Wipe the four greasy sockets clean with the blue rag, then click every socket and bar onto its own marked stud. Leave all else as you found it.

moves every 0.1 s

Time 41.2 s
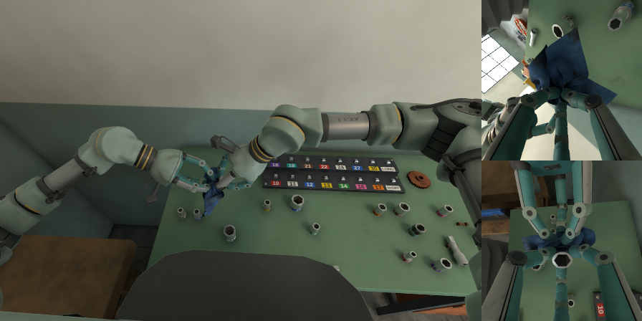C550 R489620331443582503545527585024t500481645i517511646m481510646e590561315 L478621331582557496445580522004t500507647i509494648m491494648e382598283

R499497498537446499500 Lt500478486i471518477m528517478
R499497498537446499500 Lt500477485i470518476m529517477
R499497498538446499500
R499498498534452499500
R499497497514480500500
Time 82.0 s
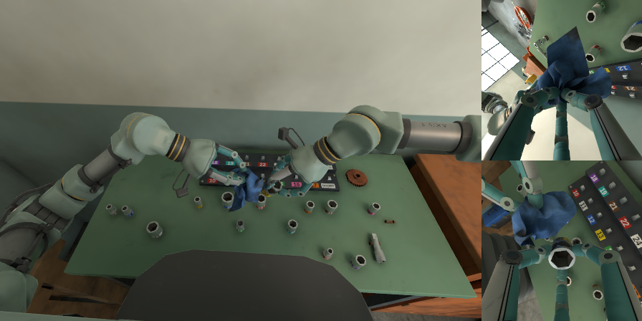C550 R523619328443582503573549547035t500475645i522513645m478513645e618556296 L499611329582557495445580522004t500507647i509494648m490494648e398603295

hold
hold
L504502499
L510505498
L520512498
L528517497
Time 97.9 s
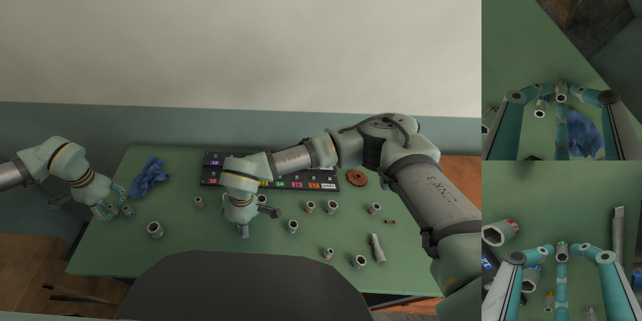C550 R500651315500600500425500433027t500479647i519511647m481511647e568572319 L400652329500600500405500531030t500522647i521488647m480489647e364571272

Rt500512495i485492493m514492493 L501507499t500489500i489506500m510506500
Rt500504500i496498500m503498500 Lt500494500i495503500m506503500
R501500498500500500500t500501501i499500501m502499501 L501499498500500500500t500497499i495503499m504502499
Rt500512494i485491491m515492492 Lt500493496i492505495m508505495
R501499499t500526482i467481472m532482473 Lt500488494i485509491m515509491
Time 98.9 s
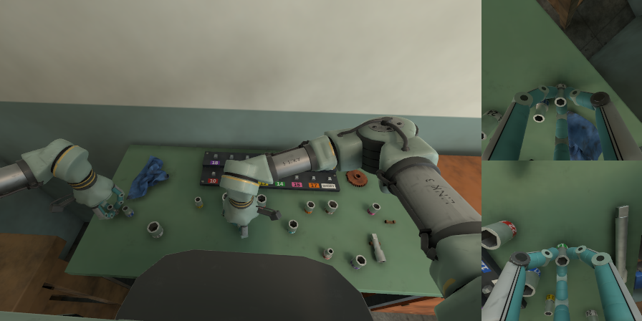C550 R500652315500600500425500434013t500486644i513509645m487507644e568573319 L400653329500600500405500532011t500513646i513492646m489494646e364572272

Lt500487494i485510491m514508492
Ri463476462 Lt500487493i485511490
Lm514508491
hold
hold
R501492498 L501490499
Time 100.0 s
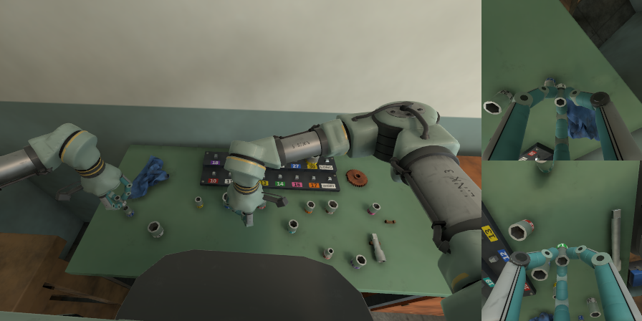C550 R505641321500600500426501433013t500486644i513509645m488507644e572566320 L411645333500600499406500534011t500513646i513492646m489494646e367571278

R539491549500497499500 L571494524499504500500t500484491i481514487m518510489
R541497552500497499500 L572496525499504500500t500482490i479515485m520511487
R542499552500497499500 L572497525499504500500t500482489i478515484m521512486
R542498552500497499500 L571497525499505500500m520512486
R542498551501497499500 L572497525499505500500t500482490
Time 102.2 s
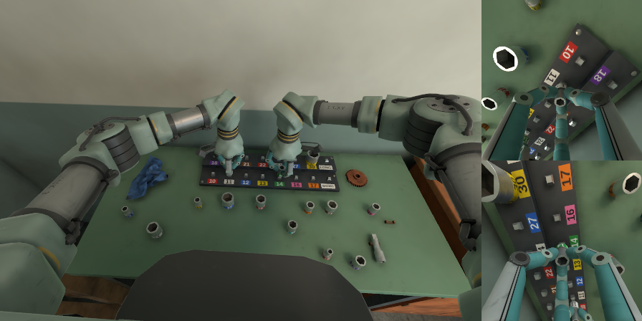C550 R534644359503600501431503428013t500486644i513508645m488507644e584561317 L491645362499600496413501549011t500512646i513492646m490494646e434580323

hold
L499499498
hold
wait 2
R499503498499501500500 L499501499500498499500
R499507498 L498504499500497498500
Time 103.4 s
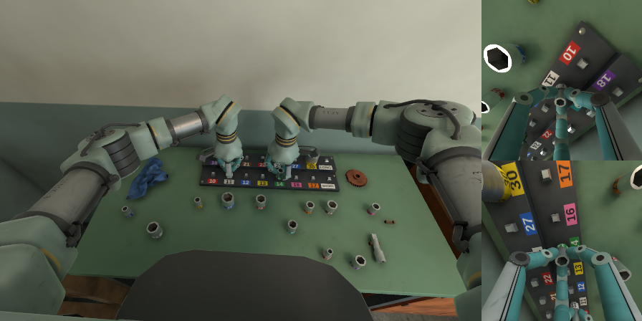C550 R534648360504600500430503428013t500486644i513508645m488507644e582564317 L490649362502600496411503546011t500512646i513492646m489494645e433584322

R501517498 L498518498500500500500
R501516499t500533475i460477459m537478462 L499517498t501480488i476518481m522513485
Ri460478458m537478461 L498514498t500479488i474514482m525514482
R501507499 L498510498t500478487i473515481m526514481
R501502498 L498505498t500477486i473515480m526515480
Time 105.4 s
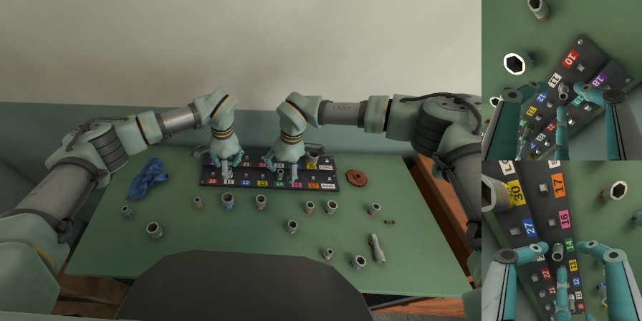C550 R537642355503600499429502429053t500466646i530517646m470518646e586560316 L487642358501600497411503546048t500532647i527484647m472484647e428580322

R533498450500503502500e550496477 L460499454i503498500
R536499444500503502500e552497473 L456500448501500500500
R537500443500504502500m499500500e551497470 L456500447501500501500
R535500447500503502500 L458500451502500501500
R527503459 L467503461
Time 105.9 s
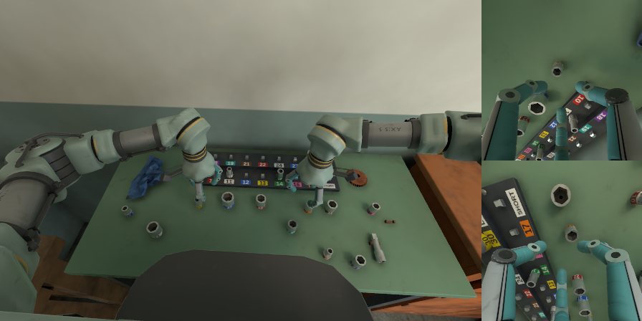C550 R551642334501600500426501432056t500464647i531518646m469518646e607558305 L470642339500600499411501546052t500533647i529483647m471483646e406582314

R518506472499501501500 L478506474
R509506485 L489506486
hold
R501500498500501500500
hold
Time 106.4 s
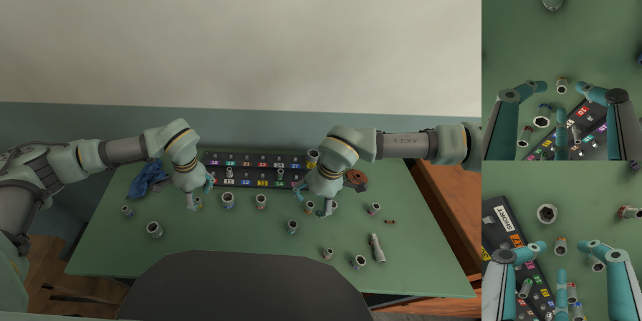C550 R554644329500600499426499433056t500464647i531518646m468518646e613559300 L466644334500600499411500546052t500533647i529483647m471483646e400583310

hold
hold
R499508500t500508500i494496500m507496500 L501508500t500492500i492505500m506504500
R498516502t500512500i490494500m510495500 L502517501t500488500i489506500m510506500
R498522502t500512500m510495500 L502523501t500488500i489506500
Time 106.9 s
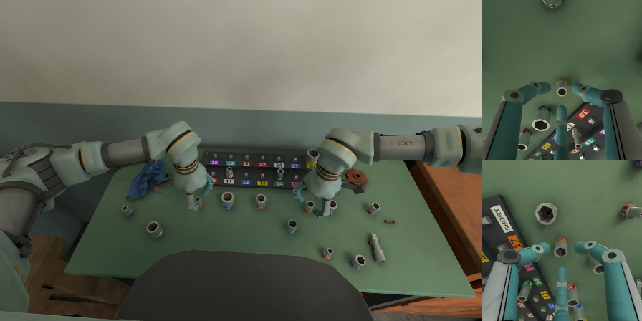C550 R554647330500600500425500433041t500472647i525515646m475515646e613560301 L466647335500600499411500546036t500525647i522487647m477486646e400584310

R499520501t500512500i490494500m510494500 L501521500501500500500t500488500i489507499m510506500
R500513499501500500500t500505500i490495500m510494500 L500514499t500495500i495503499m510506500
Rt500505500i496498500m504498500 Lt500495500i495503500m504502500
R500501498t500504500i496498500m504498500 L500502499t500496500i496502500m504503500
Rt500506498i494496497m507496497 Lt500493497i492505496m507504496
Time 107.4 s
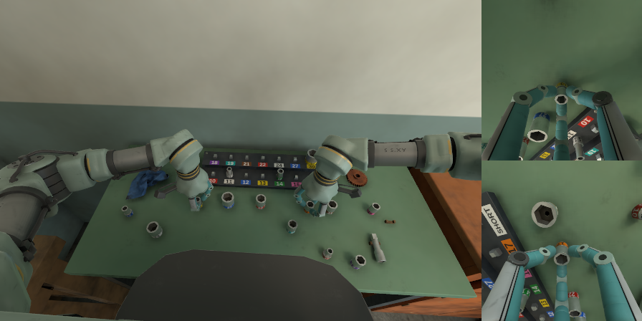C550 R554651330500600500425500433022t500481647i517510647m483510647e612564301 L466652335500600500411500546017t500516647i514491647m485492647e401588308

Rt500517491i479488487m521488487 Lt500484491i480512487m520511487
Rt500525484i469482476m531482476 Lt500483490i480512486m520512486
Rt500523486i472483479m528484479 Li480512487m520511487
Rt500521487i473483480m527484480 Li480512487
Rt500522487i471482478m528483479 Li479512486m520511487
Rt500523486i470481477m529483477
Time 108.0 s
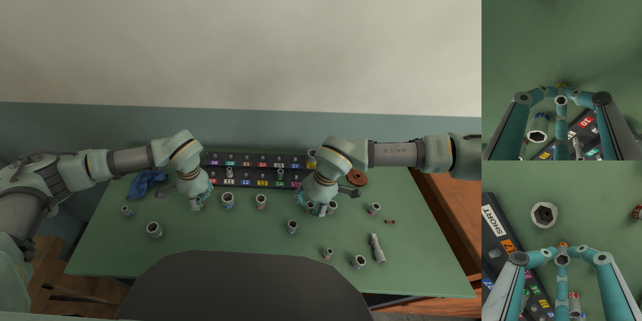C550 R554651330500600500425500433018t500484645i515510645m486509645e612564301 L466652335500600500411500546014t500514646i513492646m487493645e401588308

Rt500524485i469481475m530482476
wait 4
R499499499t500525484i469480474m531482475
hold
hold
R500493500i468480474 L502492500
R501487503 L507486502
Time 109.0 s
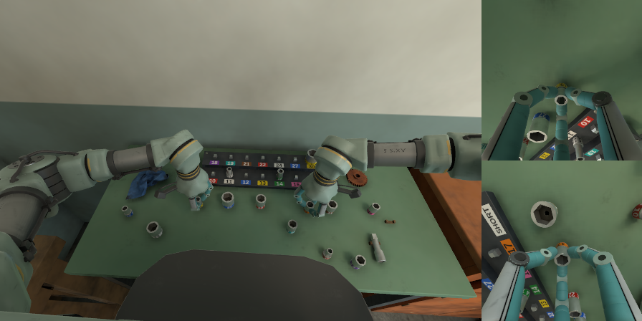C550 R554651330500600500425500433018t500484645i515510645m486509645e611564301 L466652335500600500411500546014t500514646i513492646m487493645e401588308

R505482516500498500500 L522483510500502501500
R510481531500497500500 L539484518500505501500
R515481546500496499500 L554487525500507502500
R517482553500495499500 L561489528500507502500e564483533
R518483554500495499500 L563490529501507502500
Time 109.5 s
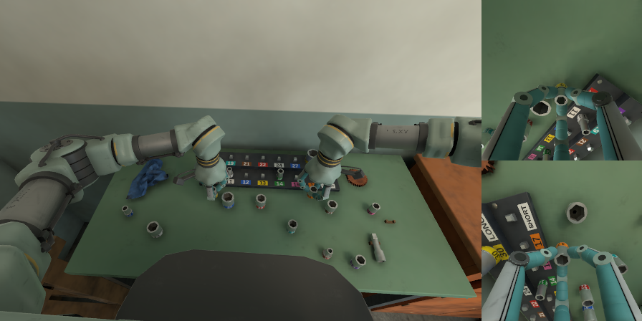C550 R558645342501600500428500431018t500484645i515510645m486509645e610559303 L481646342498600499414499551014t500514646i513492646m487493645e416584318

R516485550500495500500 L563490529501507502500
R512491538 L563489529501508502500t500482490i476514483m523512485
R508497524501498500500 L563489528501508502500t500483490i478513484m522511486
R503501511 L561489528501507502500
L557491526501507501500t500481489i475515482m524513484
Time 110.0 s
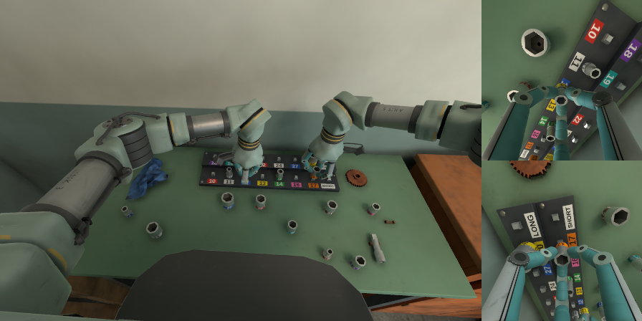C550 R562642357500600500431500427018t500484645i515510645m486509645e605558306 L506643354495600500420496560013t500514645i513492645m487492645e445577325

L544496520501505501500t500478487i472516478m527515480
L529500513t500477485i470517475m529516477
L514502506501502500500i470517476
Lt500482489i476514482m523513484
Lt500484491i478513484m522512486
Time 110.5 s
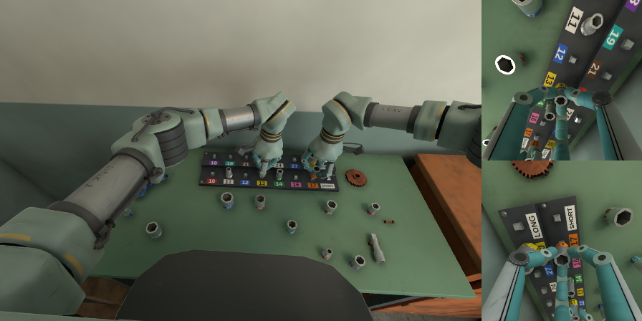C550 R562643358500600500431500427018t500484645i515510645m486509645e604558307 L518643360494600501423495564013t500513645i513492645m487493645e460575324

Lt500483491i477514484m523512485
Li476514483
Lt500482490
R500501499 L499500498500500499500t500482490
R500505499499499500500 L499502499499500497500i477513484m522512485
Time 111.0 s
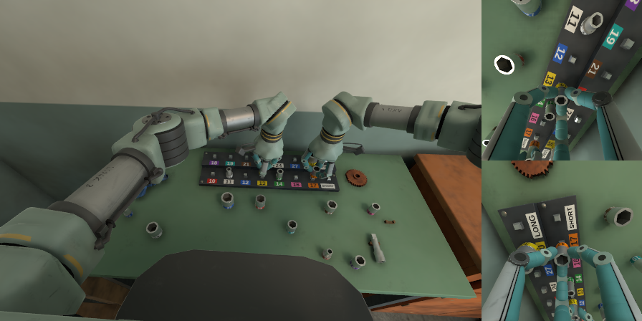C550 R562643358500600500431501427018t500484645i515510645m486509645e604558307 L519643360494600501423495564013t500514645i513493645m487493645e461575324

R499510499 L498506499498500496500
R499513499 L498508500498500496500
R499514499 L498511500
R499515498 L499512499499500498500t500483491m522511486
R500515498m532483475 L499513498
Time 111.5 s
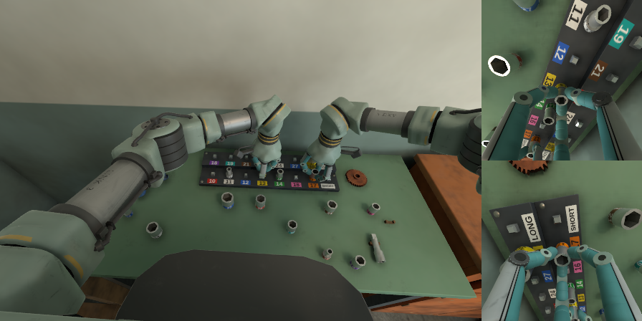C550 R562647358500600499432500427017t500484645i515510645m486509645e603561307 L519647360498600499423499564013t500514645i513493645m487493645e460578324

R500516498i467479472m532482474 L499514499t500482490i476513483m523512485
R500516499t500526483i466478471m533482473 L499516499t500479488i473515480m526514482
Rt500528482i466479471m533480471 L499517499t500477485i470516476m529516478
R500510499t500530480i464479468m535479469 L499517499t500475483i469518474m531518474
R500505498t500531479i462478466m536478467 L499514499t500474483
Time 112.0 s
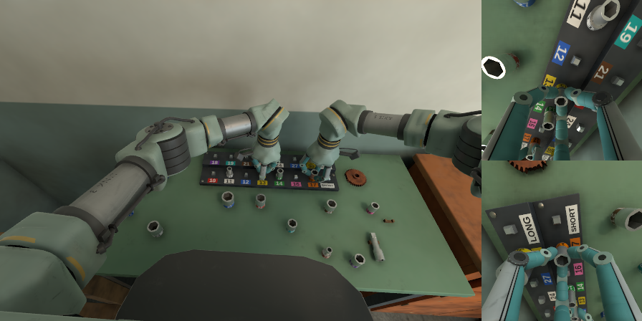C550 R563649360500600500432500427017t500484644i515509645m487509644e603563309 L519650362499600500423500564012t500513645i513493645m488493644e462580325

R500500498t500531478i462477465m537478466 L499511499t500472481i466519471m533519471
R500497498t500532478 L499505499t500470478i463521466m536521467
R500495499 L499500498t500468477i462521464m537521465
L499496498i461522463m537521464
L499495498t500468476i461522462
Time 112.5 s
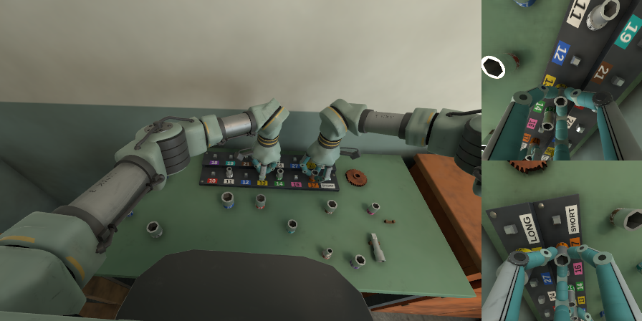C550 R562648358500600499432500427017t500484644i515509645m486509644e603562308 L519649361499600499423500564012t500513644i513493644m488493644e461580323

L499495498
Rt500531479i462477466m537478466
hold
hold
R499497498t500517491i478487486m521487486 Lt500483490i477513485m522513485
Rt500499500i499500500m501500500 L499497499t500499500i499500500m501500500
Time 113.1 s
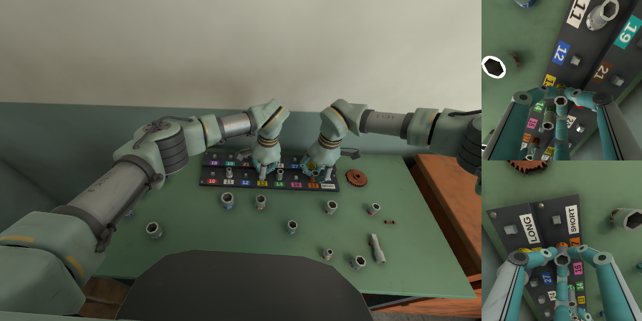C550 R562648357500600499432500427018t500484645i515510645m486509645e603561307 L519649360499600499423500564013t500514645i514493645m488493644e460579323

R499496498t500499500i501500500m499501500 L499495499t500501500i501499500m499499500
R499493499t500498500i502501500m498501500 L499493499t500502500i502499500m498499500
R499487499t500497499i502501499m498501499 L499486498t500503499i502499499m498499499
R500480498t500492500i507504500m493504500 L499480497t500509500i506496500m493496500
R504480495t500485501i515508500m485508500 L500479493t500520500i516490500m485491501
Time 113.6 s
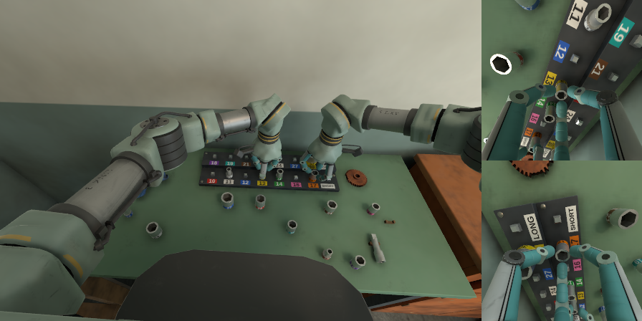C550 R563644358500600499432500427031t500477645i520513645m481512645e604560307 L519645360499600499423500564026t500521645i519490645m483490644e459577324

R510483490500501500500t500486502i513507501m487507501 L503483486t500519501i515491501m484491502
R525490480i508504501 L510490470t500513501
R539495469500503500500 L517495455m493496501
R551499461500503500500t500498500 L523499442501500500500
R556500457500504500500m499500501e545494458 L526499435
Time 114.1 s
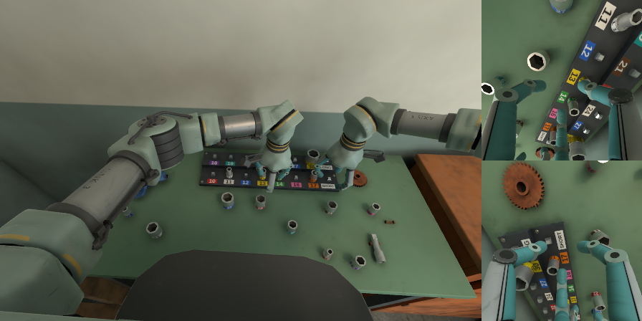C550 R576641348500600500430500429055t500465647i531518647m470518646e615556299 L525642346499600500423499564058t500537646i532482646m468482646e458577324

R558500456500504500500 L527500433e513508495
R558500456500504500500 L526499432500500499500e517506495
R556500457500503500500 L525500435
R553501459500503500500 L523500438e523503494
R541503467 L518503452e520501495
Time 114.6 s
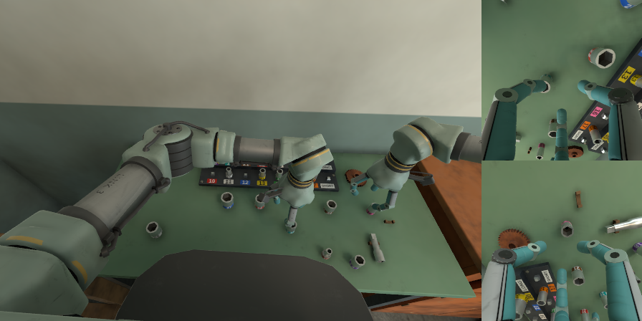C550 R598642332500600500427500432056t500464646i531518647m469518647e631554279 L535642321500600500423500564058t500537646i532482646m468482646e464580323

R528505477500502500500 L512505467e515503495
R513505488 L505505483e508503497
hold
hold
hold
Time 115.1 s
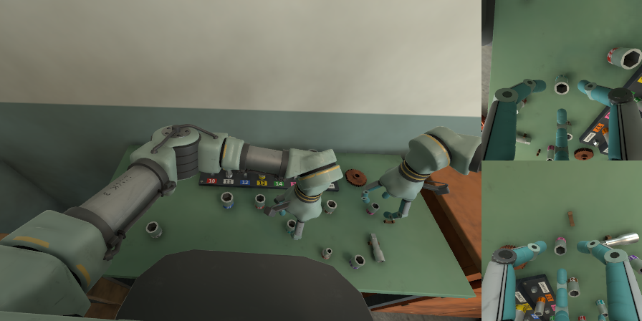C550 R603644328500600500426500433056t500464646i531518647m469518647e635555272 L537644315500600500423500564058t500537646i532482646m468482646e468580321

hold
R500498498
R499502499t500508500i493495500m508495500 L499503498t500492500i493504500m507504500
R498510501t500512500i490494500m511494500 L498511499t500489500i490505500m510506500
R497517502t500512500i490494500m511494500 L497518499t500489500i490505500m510506500
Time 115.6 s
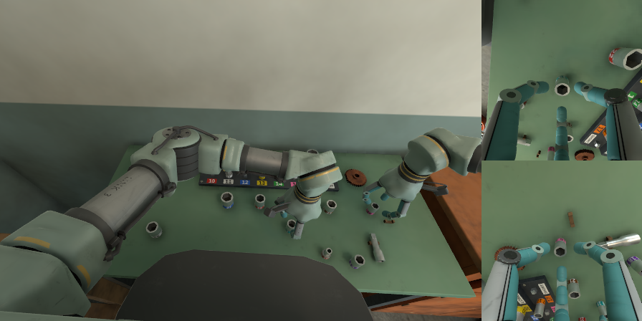C550 R603646328500600500426500433040t500472647i524514647m476514647e635555272 L537646315500600500423500564043t500529646i526485646m474485647e467581322

R497520501t500512500i489494500m511493500 L497520500t500489500i490505500m510506500
R498516500t500504499i495497498m506497498 L498516500t500494500i495503500m505503500
R499509499t500517493i479488489m522487488 L499510499t500490496i487508494m514508494
R499503499t500504500i496498500m504498500 Lt500498500i498501500m503501500
R499500499t500513494i484491492m516490491 Lt500497501i502499501m499499501
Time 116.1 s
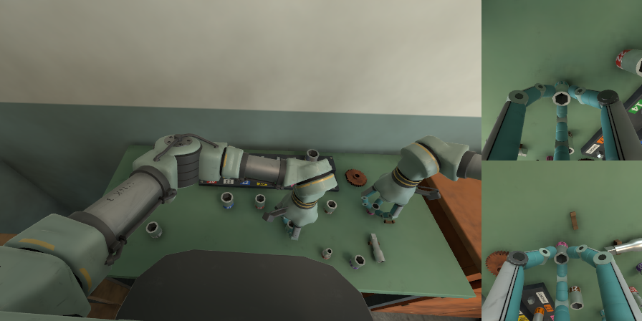C550 R603651328500600500426500433019t500482646i515509646m486509646e634558274 L537651315500600500423500564025t500520646i518490645m483490646e467585320

R499499499500501499500t500524486i471483479m529483478 Lt500488495i484508492m516509491
Rt500534476i461477462m539477461 Lt500473484i467519475m534519474
Rt500532478i463478465m537478464 Lt500466475i459524461m542525459
R499499499500500500500t500530479i464479467m536479467 Lt500470478i462522465m539523463
Rt500529480i465479468m535479468 Lt500471479i462521466m538522465
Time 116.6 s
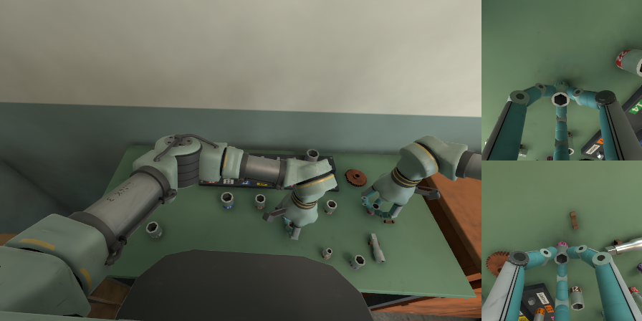C550 R603651328500600500425500434016t500484645i514509645m487508645e633558274 L537652315500600500423500564020t500516644i517491645m485490645e467585320

Lt500472481m537522466
Lt500471480i461521465m538523464
Rt500530480i464478467m536479467 Lt500470479i460522463m539524462
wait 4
L498498499
hold
hold
Li459521462
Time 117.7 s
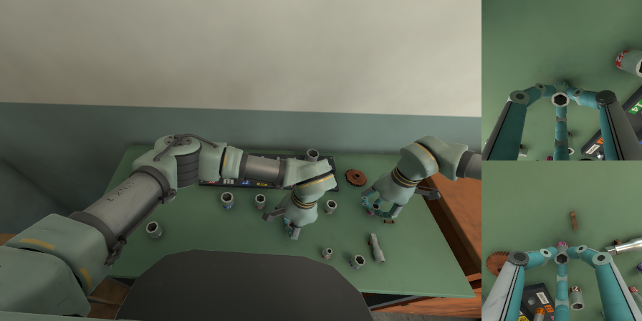C550 R603651328500600500425500434016t500484645i514509645m487508645e634558274 L537652315500600500423500564020t500516644i517491645m485490645e467585320

hold
hold
R498493500t500529481i465477467m535479468 L499490499
R494487502500498500500 L497481501500501499500
R480484509500492500500 L492466508500502499500
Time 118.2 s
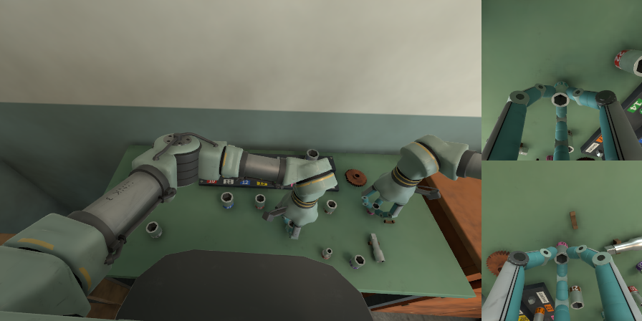C550 R603650329500600500425500433016t500484645i514509645m487508645e633558274 L537650315500600500423500564020t500516644i516490645m484491645e467584320

R464485517500486500500 L484459518500504499500
R450488524500481499500 L474465534500506500500
R444489529501478499500 L464478547500508500500
R442490530501477499500e465496546 L458490556499509500500
R442491530501477500500e462495545 L456495559499510499500
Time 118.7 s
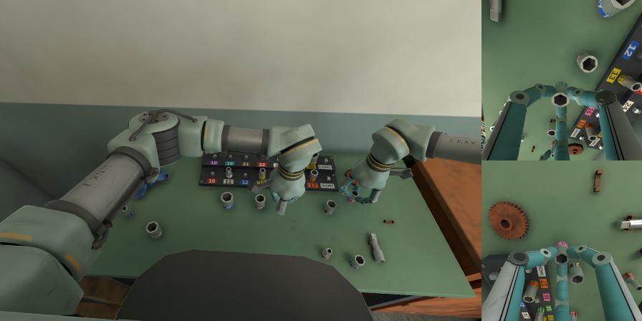C550 R586646338501600500444501417016t500484645i514509645m487508645e625557288 L527639328500600500429500570020t500516644i516490645m484491645e456574326

R442491529500477500500 L456496559499510499500
R442490528500477500500 L456497558500510499500
R442490528500477499500 L456497558500510499500
R443491528501477499500 L455497559500510500500t500471480i459521463m540523461
R444491528501477499500 L455497559500510500500
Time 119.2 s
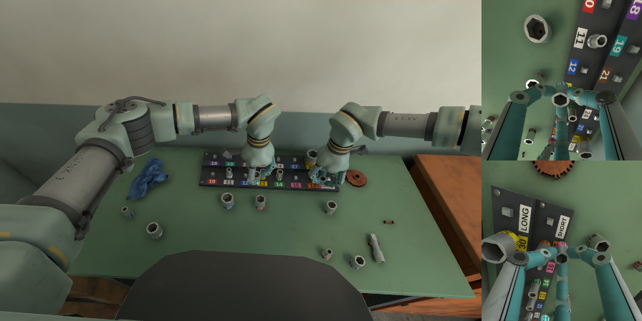C550 R563643350501600500473501404016t500484645i514509645m487508645e608555304 L510639352501600498439502580020t500516644i516490645m484491645e444569327

R448492526501479500500 L455497559500510500500
R459496520501484500500 L456497558500510499500
R472501513501489500500 L459497555500510499500
R486503505 L468500542500508500500
L479503528500506500500
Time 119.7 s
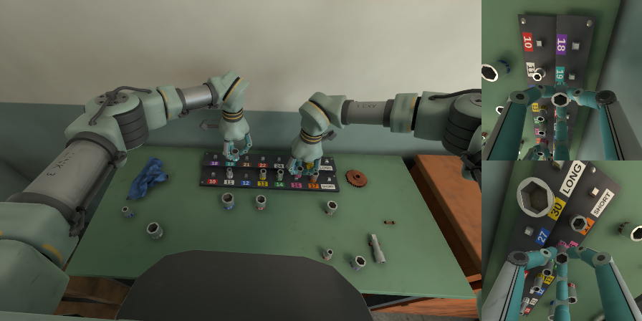C550 R548643358502600502495502400016t500484645i514509645m487508645e595555312 L494638375502600497451504587020t500516644i516490645m485490645e443566327

L489503513
hold
hold
R499498499
hold
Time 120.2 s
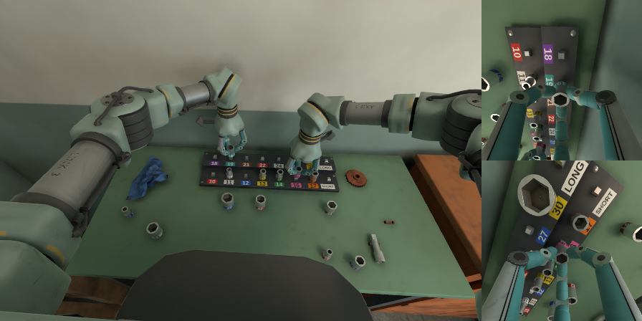C550 R548643358502600502495502400016t500484645i514509645m487508645e595556312 L491640379502600497453504588020t500516644i516490645m485490645e445566328

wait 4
L500498497
hold
hold
hold
R500503498499500500500 L499503498501501500500
R501507498498500501500 L499508497
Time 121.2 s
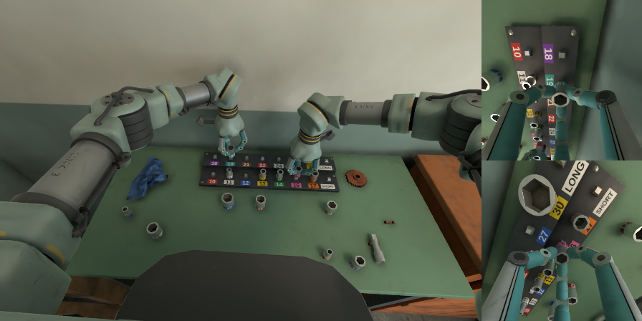C550 R548643358502600502495502400016t500484645i514509645m487508645e594556312 L491640379502600497453503588020t500516644i516490645m485490645e445566328

R501512498 L499513497
R500513499 L499514497i458520463m540523460
R499514499 L500515498
R500514498i465477466m535479469 L500515497
R500515499 L500518497i458521462m541524459
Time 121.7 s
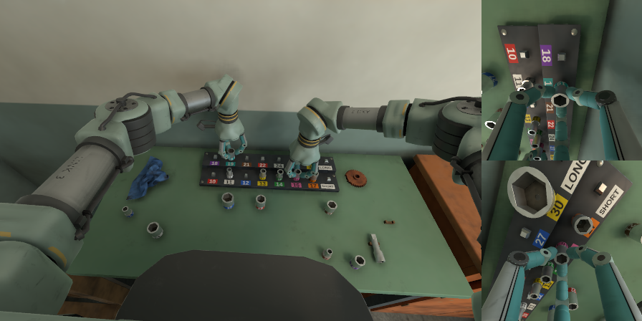C550 R548648359501600501495501400016t500484645i514509644m487508645e594559313 L491644380502600498454502589020t500516643i516489645m484490645e446569328

R501516499 L500519498t500471480i458521461m541524458
R500516499t500530479i465476465m536479467 L500519498499501501500t500469478i459525460m541524459
R500512499t500531479i464478467m536479466 Lt500468477m541524459
R500507499t500531478i463478466m537478465 L500510497m541524460
R500502499t500532477i462478464m538478463 L500505497
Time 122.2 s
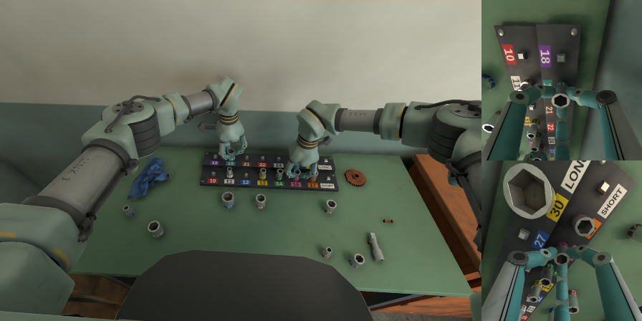C550 R548649360501600501495501400016t500484644i514509644m487508644e593561315 L491646381501600498454502589020t500516643i516490644m484491644e448570329

R500498499t500533476i461477462m538477462 L500501497499500500500
R500496498 L500498497
R500495498 L500497497
hold
hold
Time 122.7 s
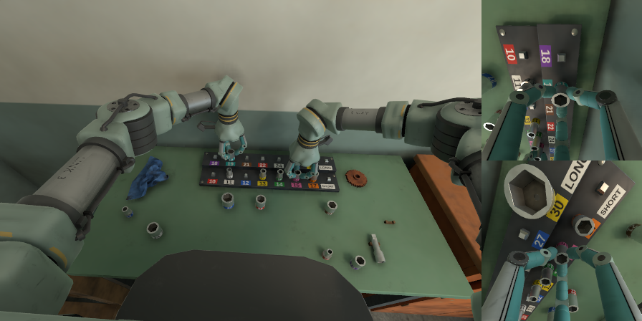C550 R548648358501600500495500400016t500484644i514509644m487508644e593560313 L491645379501600497454503589020t500516643i516490644m484491644e446569327

R500497498t500526484i468481474m532481473 L500499497t500475484i466520473m534520472
Rt500510495i488492493m513493493 Lt500491495i487508493m514508493
R500496499t500499500i501500500m500501500 L500498497t500501500i500500501m500500501
R500493499t500498500i501501500m499501500 L500495498t500501500i501499500m499499500
R500486499t500498500i502502500m498501500 L500488498t500502500i502498500m498498500
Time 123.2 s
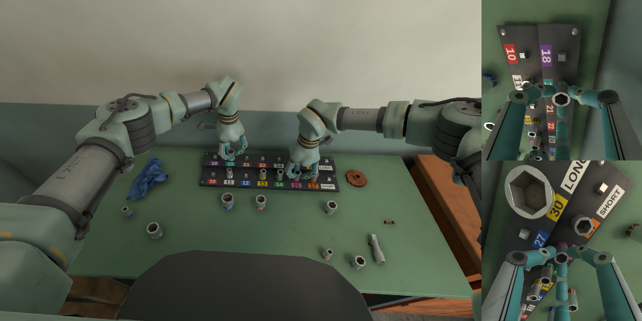C550 R548648358501600500495500400021t500481645i516510645m485509646e594559313 L491645379501600498454503589024t500520644i518490645m483491646e446569327

R499480498t500497499i503502499m498501499 L499481498t500502499i503498499m497498499
R494479496500502500500t500486500i513507500m487507500 L495478495t500511501i509494500m490494500
R486483492500505500500t500478501i520510501m479512501 L487482490500499500500t500513502i510494501m490494501
R469489487500512500500t500481502i518509502 L473491481500498500500t500510502i507495501e462501497
R453495481500518500500 L458497472500496500500i503498501
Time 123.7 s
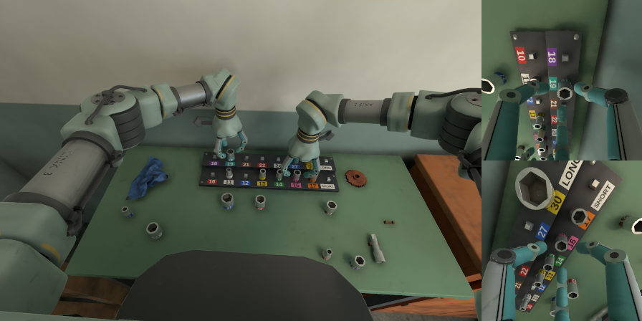C550 R544641357500600500490500400058t500462646i532519646m468519646e593555313 L488639377501600498454502589047t500532646i527484646m473485646e439566328

R440498477500523500500t500496501 L446501465500495500500
R434500474500525500500t500498500 L440502461501495500500i501500501
R432499473500526500500i501501500 L439502460501495500500
R433500473500526500500 L440502459500495500500
R434500473500526500500 L440502459500495500500
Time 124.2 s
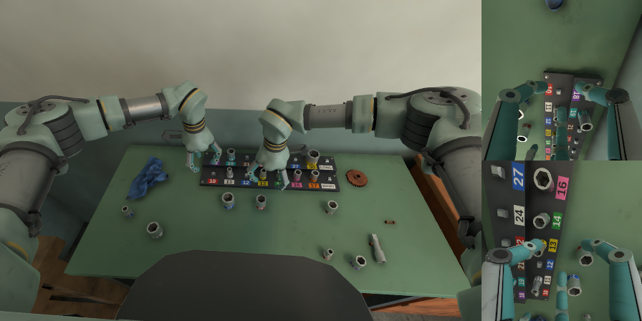C550 R520641347501600500458500409069t500457646i537521647m464521646e580558318 L466639362501600499448501585050t500533646i529483647m472484646e411567320

R435500474500526500500 L441502459500494501500
R436499474500526501500 L440503460500494501500
R439500475500525501500e449511505 L441503460500494501500
R452503480500520501500 L440503460500495500500
R467505486500513500500 L441502460500495500500
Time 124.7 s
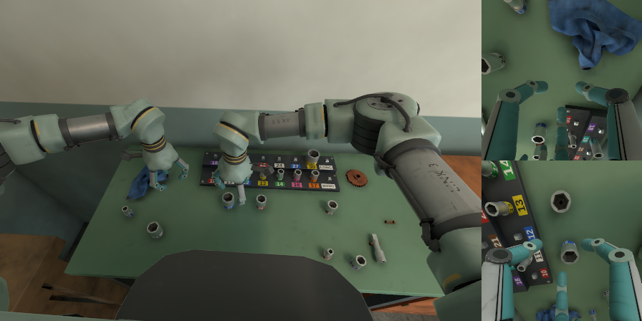C550 R495641338500600500430500429069t500457646i537521647m464521646e560563321 L442641347501600500441501581050t500533646i529483647m472484646e387566305

R484505492500507500500 L441502460500495500500
L442502460500495501500
L444502461500495501500
L447502463500495501500
L458504471500496500500
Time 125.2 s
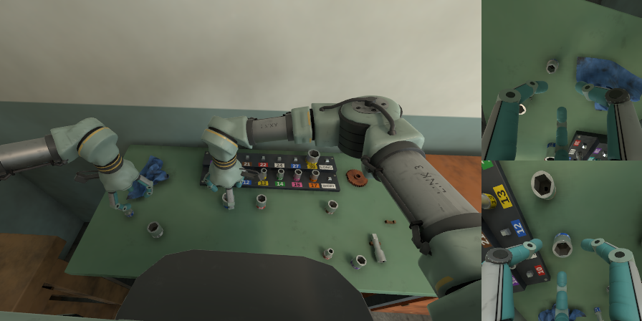C550 R491643337500600500425500433069t500457646i537521647m464521646e557564322 L416642331500600500435500576050t500533646i529483647m472484646e367563281

L471506480500497500500
L486505489
L495503495
hold
hold
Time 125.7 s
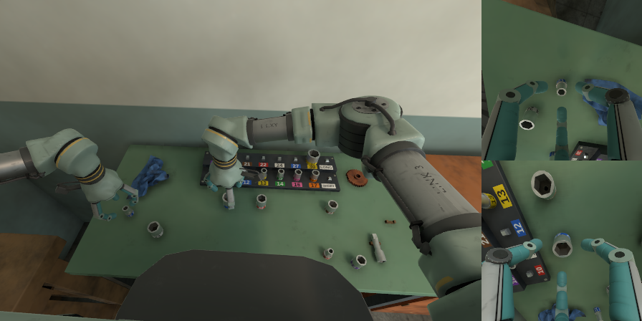C550 R491643337500600500425500433069t500457646i537521647m464521646e557564322 L411644327500600500433500575050t500533646i529483647m472484646e365563278

hold
hold
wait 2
L502498500
R502499499
hold
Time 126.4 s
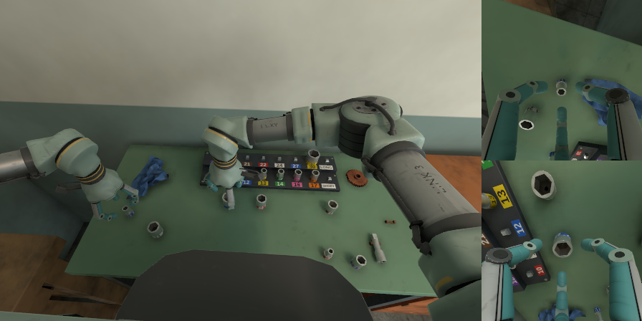C550 R491643337500600500425500433069t500457646i537521647m464521646e557564322 L411644327500600500433500575050t500533646i529483647m472484646e365563278

hold
hold
hold
R501507497500496500500t500508500i493496500m507496500 L504507499t500493501i492504500m506503501
R501515497500492501500t500512500i490494500m510494500 L506515499t500489501i489506500m509505501
R501521497500489501500t500512500i490494500 L507521499t500489500i489506500m510506500
